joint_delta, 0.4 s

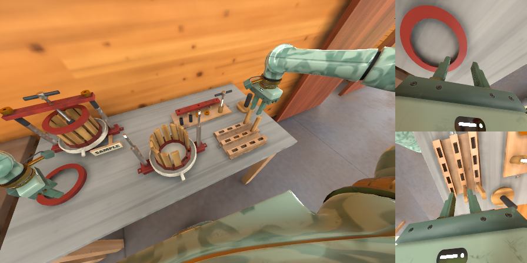R joints 110 67 -115 96 123 -93 -41, 465 -412 995, 0 1 -100, 99 11 0, 28. L joints 71 69 -88 92 103 -82 -7, 436 441 862, -1 1 -100, -81 -58 0, 50. Torso joints 359. Base. Camera 130 -25 1389, 59 -20 -78, -32 -95 0

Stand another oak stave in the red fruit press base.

R444503490394475567367500 L498499499498499502498500 T501 B500500500
